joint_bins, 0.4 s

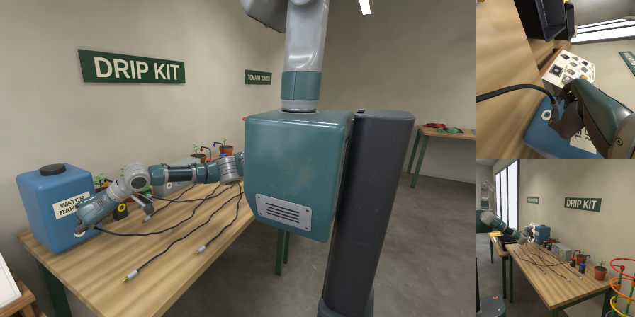R joints 55 10 -67 83 42 -46 -43, 620 176 86, 67 4 -74, -6 100 -1, 2, tips 17 34 106, 18 58 108, 6 45 63, -10 44 56, -22 42 50. Torso joints 742. Base. Camera -75 457 513, 48 -82 -31, -86 -51 2

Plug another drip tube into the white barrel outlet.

128 120 130 118 117 126 138 0 127 121 133 126 136 134 128 128 127 128 128 128 128 128 128 128 128 128 128
